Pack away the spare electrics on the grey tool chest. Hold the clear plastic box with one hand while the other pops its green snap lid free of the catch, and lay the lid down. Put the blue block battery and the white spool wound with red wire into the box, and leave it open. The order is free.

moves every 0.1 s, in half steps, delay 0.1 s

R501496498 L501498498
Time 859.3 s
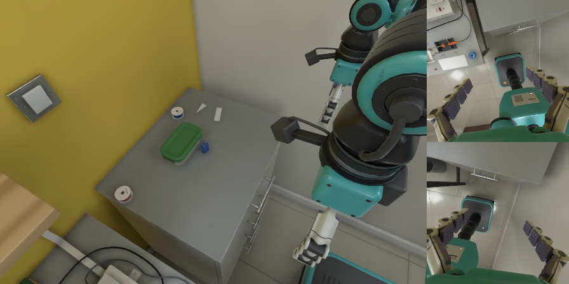C551 R571613366500600500549500587116e644499313 L534590285500600500549500587116e615496224

R501500498 L501500498
R501506498e496512503 L501506498e496510503
R501518498e497522501 L503518499e497522501
R503530499e499536502 L503530499e499536502
R503540499e497546501 L504540497e497544501
R503550499e496552503 L502550496e496550503
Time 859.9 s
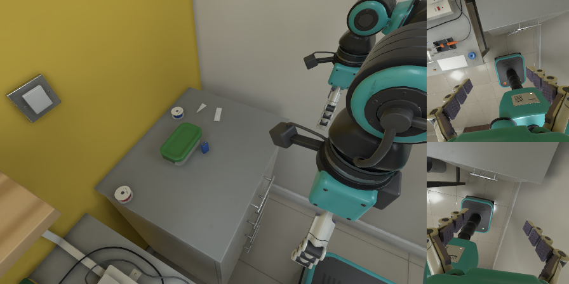C551 R571616366500600500549500587116e644502313 L534593285500600500549500587116e615499224

R501560498e492554507 L501560498e493552505
R501558498e493554505 L501558498e493552505
R501552498e496552504 L501552498e496552504
R501548498e497552501 L503548499e497552501
R504546497e497552501 L504548497e496552503
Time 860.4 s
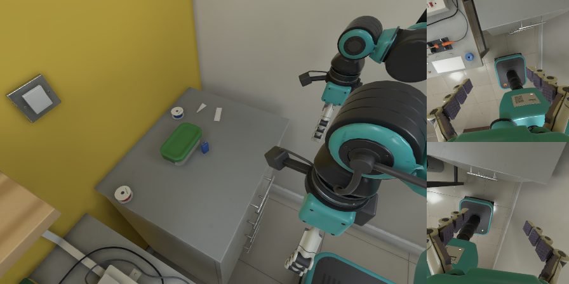C551 R571628367500600500549500587116e643513313 L534605285500600500549500587116e615510225

R502550496e496552503 L503550499e496552503
R501548498e497552501 L501548498e496552503
R501548498e496552503 L501548498e496552503
R501546498e499552502 L501546498e497552501
R503548499e497552501 L501548498e496552503
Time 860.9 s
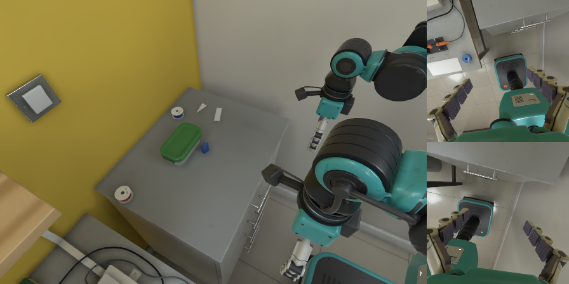C551 R571640366500600500549500587116e643525313 L534616285500600500549500587116e615521225

R503546499e497552501 L501546498e496552503
R503548499e496552503 L501550498e496552503
R501548498e496552503 L503550499e496552503
R501546498e497552501 L503546499e497552501
R501548498e496552503 L503548499e497552501
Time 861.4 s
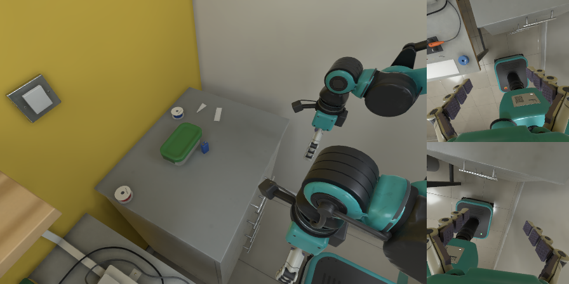C551 R571652366500600500549500587116e643538313 L534629285500600500549500587116e615535225

R501548498e497552501 L501546498e497552501
R501548498e496552503 L501548498e496552503
R501548498e496552503 L501548498e496552503
R501548498e497552501 L501548498e496552503
R503548499e497552501 L501548498e497552501
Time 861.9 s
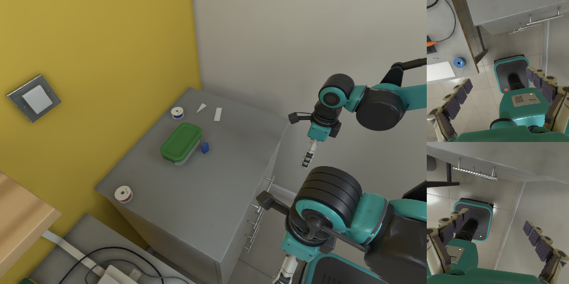C551 R571663366500600500549500587116e643549313 L534640285500600500549500587116e615546225

R503544499e500552500 L501544498e499552502
R503536499e504550497 L503536499e501552498
R501524498e504538497 L503524499e501540498
L503512499
hold
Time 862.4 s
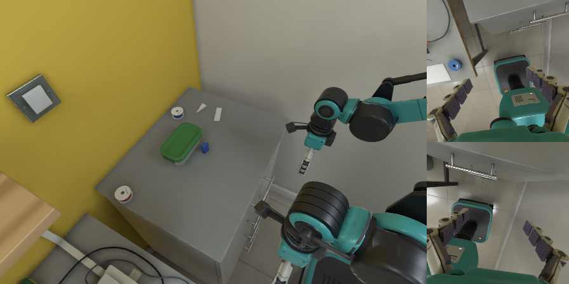C551 R571672366500600500549500587116e644558312 L534648285500600500549500587116e615555224

hold
hold
hold
hold
R491494500500492500500 L492500507502494496500
R478490500500484500500 L482504518504486491500
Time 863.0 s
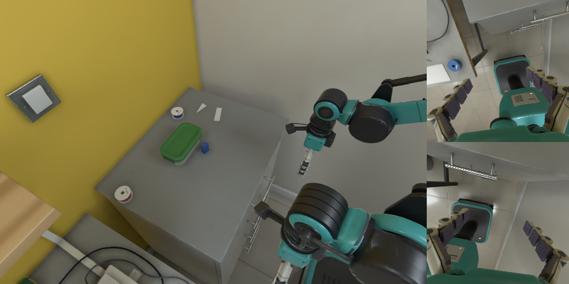C551 R571672366500600500549500587116e644558313 L534649285500600500549500587116e615555225

R461484503500472500500 L468508533510476485500
R449482504500464500500 L457510541512470479500
R443478503500458500500 L454510548514466476500
R439476501500456500500 L451512549514464476500
R438476503501456503500 L450512551514464476500
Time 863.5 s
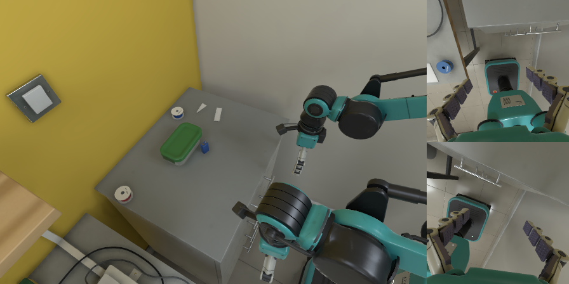C551 R561669367501600500527500596116e639560315 L526651293513599508530488595116e601558233

R438476503501456503500 L450512551514464476500
R438476503501456503500 L451510554514464476500
R440476504500456500500 L449510553514464476500
R440476504500456500500 L450510551516464477500
R440476504500456500500 L450510551516464477500
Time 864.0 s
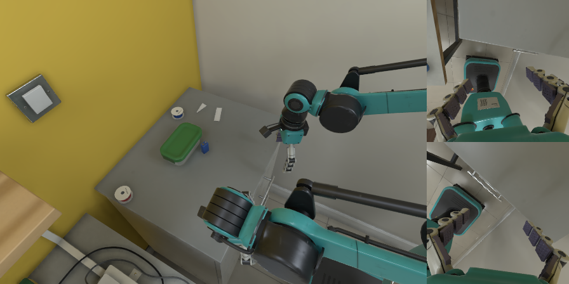C551 R548664368500600500493500600116e631563317 L514654305526593524500475597116e585565240

R438476503499456502500 L450510551516464477500
R440476504499456502500 L452510552514464476500
R440476504499456502500 L449510553514464476500
R439476501501456503500 L449510553514464476500
R439476501501456503500 L449510553516464477500
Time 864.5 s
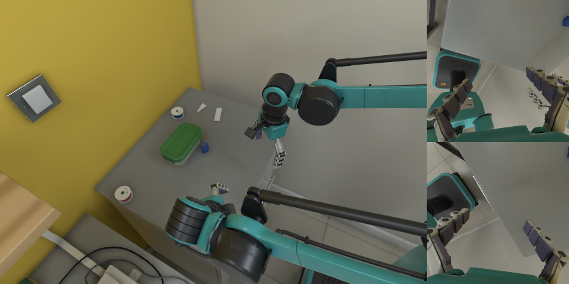C551 R534659369501600499460501592116e623568320 L503657316534584542469469590116e571574245

R440476504502456501500 L450510551516464477500
R440476504500456500500 L450510551516464477500
R440476504500456500500 L450510551514464476500
R440476504499456502500 L449510553514464476500
R440476504501458503500 L449510553516464477500
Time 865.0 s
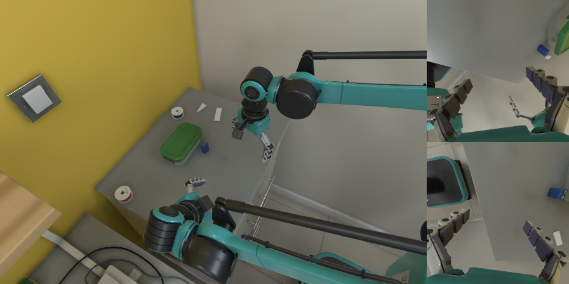C551 R520654369501600500432501573116e614574323 L491660328535573559440468574116e561583248

R443478503501460503500 L447510552516464477500
R450480502501464503500 L447510552516464477500
R462484501499470502500 L448510550514462476500
R474488503499480502500 L450508551514462476500
R487492500500488500500 L450508551513462478500
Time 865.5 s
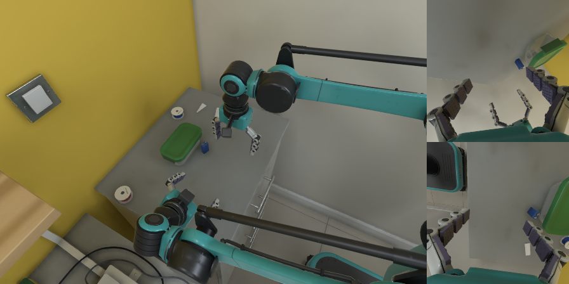C551 R509651370500600499414501552116e606582325 L480663339528559575418475551116e554593250

L447508552515464478500
L447510552515464478500
L447510552516464477500
L449510553514462476500
L449510553514464476500
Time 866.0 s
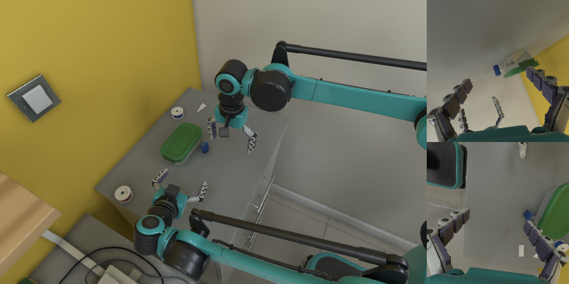C551 R508650370500600500413501549116e605582325 L468666351516547587404487524116e549603254

L455512556512466479500
L463514557511472483500
L477514556507480490500
L489512546
L498506530
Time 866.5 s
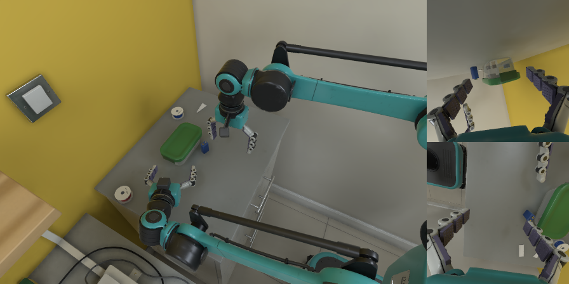C551 R508650370500600500413500549116e605582325 L459669362504539592400500504116e547611257

L502502514502498501500
hold
hold
hold
hold
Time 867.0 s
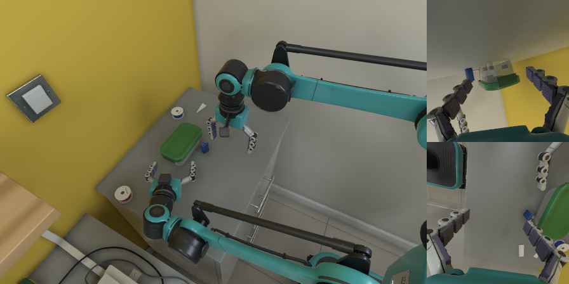C551 R508650370500600500413501549116e605582325 L458670366502537593400500502116e547613259

hold
R503494499 L504494497
L504492497
hold
hold
R503496499
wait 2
L503504517
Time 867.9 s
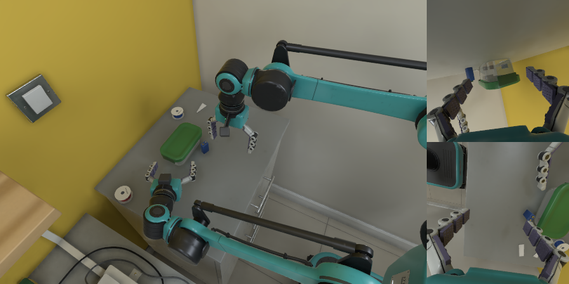C551 R508650370500600500413500549116e606582325 L459670365502537593400500502116e547612259

L505512534
L506518550
L506518552
L506516547
L504512538
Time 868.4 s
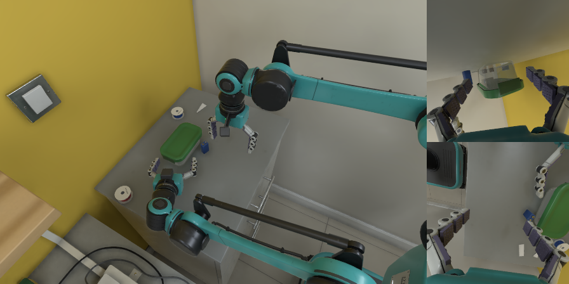C551 R508650370500600500413500549116e606582325 L459673374502538593400500502116e546621264

L505506522
L504500511
hold
L501496498500498500464
L501496498
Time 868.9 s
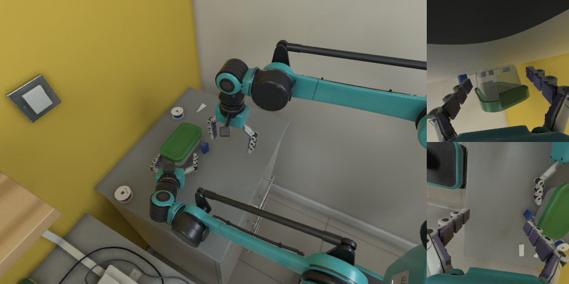C551 R508650370500600500413500549116e606582325 L459675378502538593400500502116e547623265

hold
hold
hold
hold
hold
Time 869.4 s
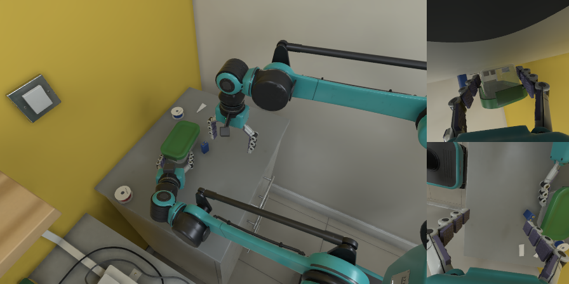C551 R508650370500600500413500549116e606582325 L459675378501538593400500501083e547623265

L503498499500502500496
hold
hold
hold
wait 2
L492496480500500500490
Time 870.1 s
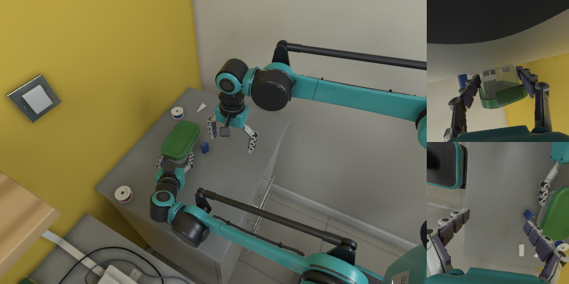C551 R508650370500600500413500549116e606582325 L459675378502537593400500502083e547623265

L484496461
L474494440
R501496498 L474494431
L480492423
R499496497 L493492419
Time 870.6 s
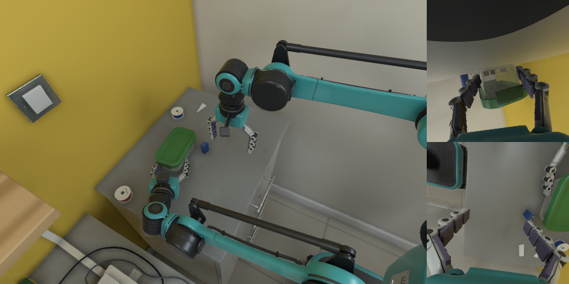C551 R508650370500600500413501549116e605582325 L455674366502537593400500502082e545620260

R491502487 L513494415500502500500
R478508471 L532494418
R463514457 L553496421498506499500
R454516448 L570496430498508499500
R450518444 L587496438498512499500
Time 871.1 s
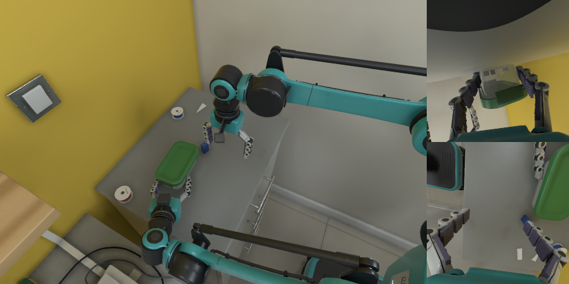C551 R502652364501600500413501549116e602585323 L462674349503538593400500503082e547605252

R451520442 L596496450500514500500
R450520444 L595496458500514500500
R453518446 L585498464500512500500
R461514456 L567498473
R472510466 L550498480501506498500
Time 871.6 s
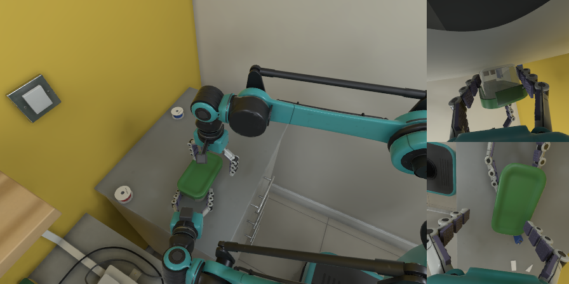C551 R491657352501600500413501549116e594593320 L480674339510538592401499511082e553593248

R487504482 L530498488
hold
R501498498 L507496499500502500500
hold
hold
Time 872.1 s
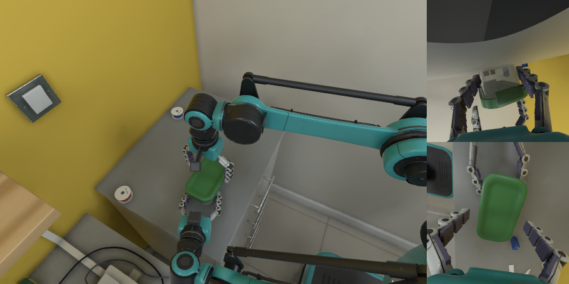C551 R489658349500600500413501549116e592595319 L484675338512537592401500513082e554592248

L502496501
hold
hold
hold
L502496501
hold
hold
L502498501500500500522
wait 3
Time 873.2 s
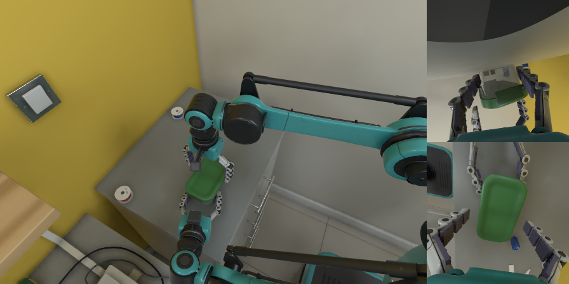C551 R489658350500600500413500549116e592595319 L484675338512537592401500513097e554592248

hold
hold
L502496501500504500500
L501496503500512500500
R502504501 L500496504500524500500
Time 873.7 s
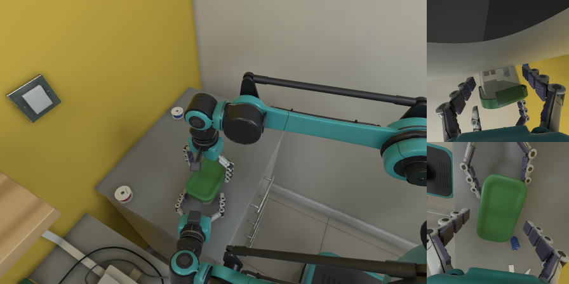C551 R489658350500600500413500549116e592595319 L484675338513538592401500514104e553592248

R502518501 L499498506500534500500
R502528501500502500500 L501498507500542500500
R504532502 L501498507500542500500
R504528500 L502496505500536500500
R504524500 L503496504500528500500
